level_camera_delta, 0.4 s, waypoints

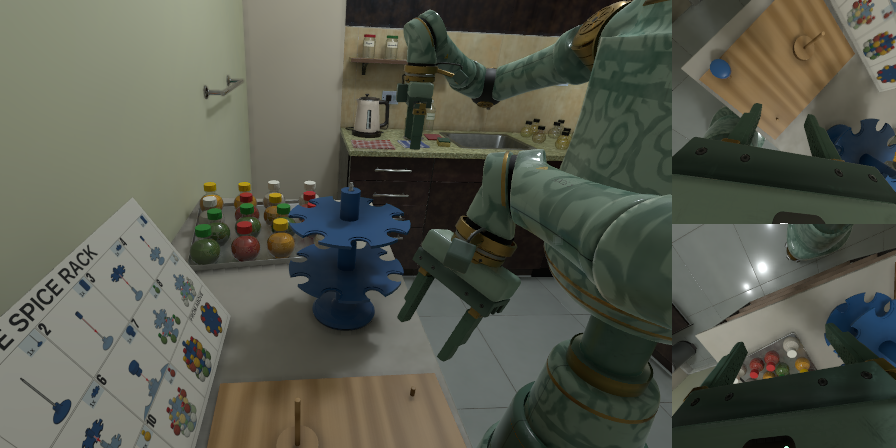R 181 188 880, 0 100 0, -7 0 -100, 110. L 131 330 393, -35 94 -5, -60 -18 78, 60. Base. Camera 510, 2 42 91, 100 -4 0

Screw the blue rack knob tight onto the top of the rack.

R500500500500500500500 L513540442507469483500
